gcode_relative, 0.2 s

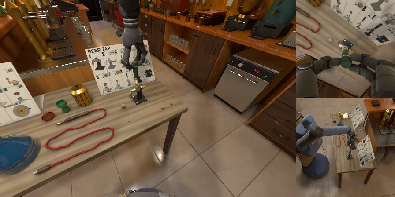R 665 87 249, 1 0 -100, 86 -51 1, 21, tips 0 -24 159, 15 20 161, -15 18 160. Head 2 45. Camera 137 1 541, 71 3 -71, 4 -100 0

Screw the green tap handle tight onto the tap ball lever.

G91 G1 X-1.2 Y0.2 Z-7.7 A0.0 B-0.5 C0.5 S6.8
